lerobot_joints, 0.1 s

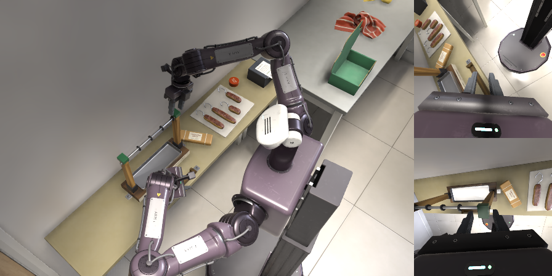R joints 141 28 -125 93 -64 46 -13, 521 -107 1098, 6 22 -97, -16 -96 -23, 44. L joints 122 61 -121 131 -46 27 -156, 354 85 953, -11 -56 -82, -62 68 -38, 26. Torso joints 665. Base. Camera -26 623 2230, 27 -49 -83, -86 -51 2
{"right_j1.pos": 140.7, "right_j2.pos": 27.6, "right_j3.pos": -124.7, "right_j4.pos": 92.6, "right_j5.pos": -64.2, "right_j6.pos": 46.4, "right_j7.pos": -13.3, "right_grip.pos": 40, "left_j1.pos": 122.3, "left_j2.pos": 60.9, "left_j3.pos": -120.9, "left_j4.pos": 131.5, "left_j5.pos": -46.5, "left_j6.pos": 26.5, "left_j7.pos": -155.5, "left_grip.pos": 24, "t1.pos": 664.8, "forward.pos": 0.0, "left.pos": 0.0, "turn_left.pos": 0.0}

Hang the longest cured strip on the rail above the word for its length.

{"right_j1.pos": 143.9, "right_j2.pos": 30.6, "right_j3.pos": -126.7, "right_j4.pos": 94.5, "right_j5.pos": -66.8, "right_j6.pos": 47.6, "right_j7.pos": -17.0, "right_grip.pos": 44, "left_j1.pos": 122.3, "left_j2.pos": 60.8, "left_j3.pos": -120.9, "left_j4.pos": 131.5, "left_j5.pos": -46.4, "left_j6.pos": 26.5, "left_j7.pos": -155.5, "left_grip.pos": 24, "t1.pos": 664.8, "forward.pos": -0.1, "left.pos": -0.2, "turn_left.pos": 0.0}
